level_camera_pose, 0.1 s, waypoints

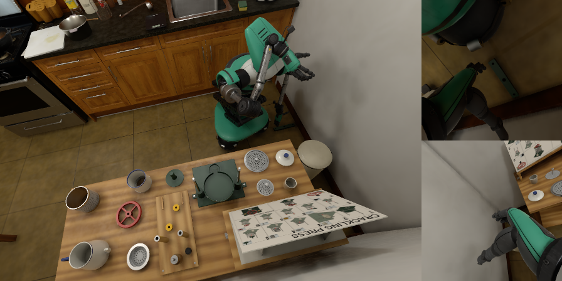R 429 660 783, 92 37 11, 0 27 -96, 96, tips 15 -12 123, 21 106 124, 4 106 125, -13 107 122, -28 104 102. L 588 1583 1136, 77 62 15, 57 -78 28, 96, tips 15 36 107, 21 -130 107, 4 -130 108, -13 -131 104, -31 -125 83. Base. Camera 1762, -7 86 50, 100 9 0
R607665446592537511500527404096t500500500i500500500m500500500r500500500l500500500 L647896534577562515557422528096t500500500i500500500m500500500r500500500l500500500 B500500500

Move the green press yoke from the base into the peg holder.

L642914533577562516560422518096l501500500
